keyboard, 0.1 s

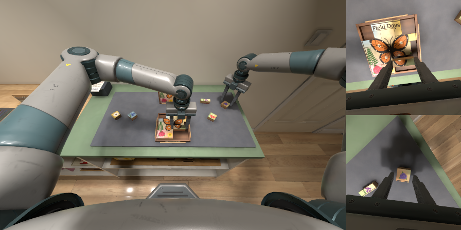R 357 543 536, 0 100 0, 68 0 -73, 56. L 35 524 330, 0 100 0, 100 0 -1, 64. Base. Head 0 52. Camera 607, 0 79 61, 100 0 0

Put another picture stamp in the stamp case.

R> f2 w1 L> a2 f3 w1 x10
